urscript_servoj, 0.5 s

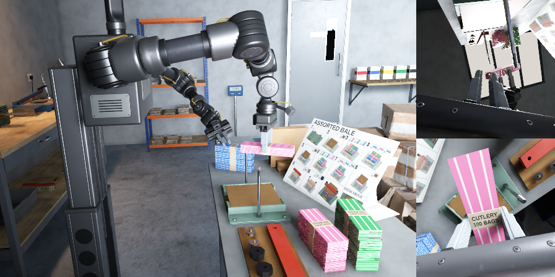R joints 102 9 -115 90 -68 12 17, 541 -91 237, 0 -1 -100, -44 -90 1, 49. L joints 54 59 -100 116 3 12 24, 422 138 192, 23 -93 -28, 91 11 41, 13. Torso joints 911. Base. Camera 293 -1195 583, 4 96 -27, 100 -5 -3
servoj([1.7816, 0.1503, -2.0010, 1.5686, -1.1841, 0.2042, 0.3020]) # right
rq_move(141) # right
servoj([0.9389, 1.0381, -1.7397, 2.0249, 0.0438, 0.2151, 0.4260]) # left
rq_move(224) # left
set_torso([0.911])
set_base([0.000, 0.000, 0.0000])

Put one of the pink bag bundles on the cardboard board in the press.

servoj([1.7529, -0.1170, -2.0211, 1.4791, -1.1192, 0.2191, 0.0654]) # right
rq_move(151) # right
servoj([1.4122, 1.0385, -1.8395, 1.9952, -0.6517, 0.1482, -0.2488]) # left
